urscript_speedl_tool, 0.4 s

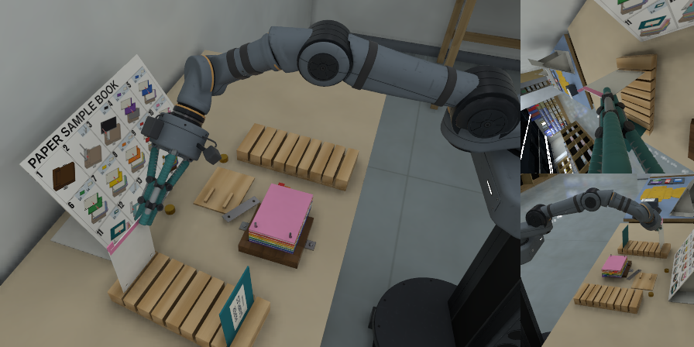R -223 647 514, -39 61 -69, -24 65 72, 6. Base. Camera 832, 0 72 70, 100 0 0

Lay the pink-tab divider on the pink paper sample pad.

speedl(in_tool([-0.062, -0.044, -0.122, 0.32, 0.27, 0.67]), a=5)
rq_move(255)
set_base([0.000, 0.000, 0.000])
